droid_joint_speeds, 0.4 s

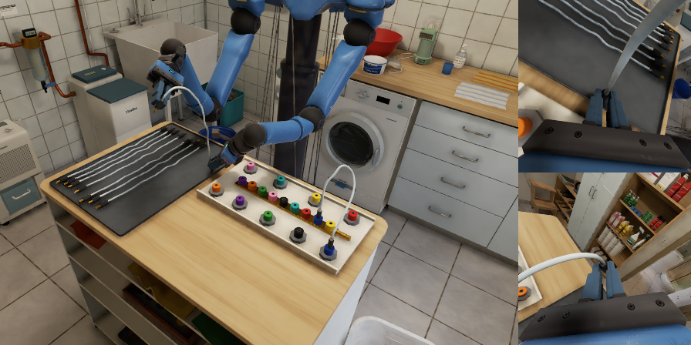R joints 24 32 124 30 -89 123, 644 -341 330, 93 14 -34, 34 -67 66, 12. L joints -32 35 72 40 -91 126, 511 -228 44, -17 -66 -73, -99 10 13, 13. Torso joints 626. Base. Camera 1554 90 820, -79 -12 -60, -18 98 5

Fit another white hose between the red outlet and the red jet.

[-0.33, -0.10, 0.02, -0.14, -0.17, 0.28, 1.00, 0.21, -0.10, 0.57, 0.00, -0.32, 0.32, 1.00, 0.000, 0.000, 0.000, 0.000]
